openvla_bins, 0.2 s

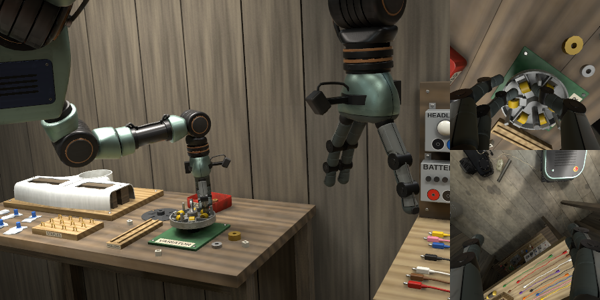R 186 47 695, 7 98 21, -39 -16 91, 126, tips 0 -75 146, 12 74 147, -12 74 147. L -53 155 1492, 12 96 24, 6 23 -97, 31, tips 0 19 145, 12 -41 146, -12 -18 147. Base. Camera 1323, -7 -98 -21

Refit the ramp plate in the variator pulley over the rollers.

128 128 128 128 128 128 255 128 128 128 128 128 128 128 128 128 127 118 126 128 128 128 64 128 128 128 128 128 128 128 128 128 128 128 128
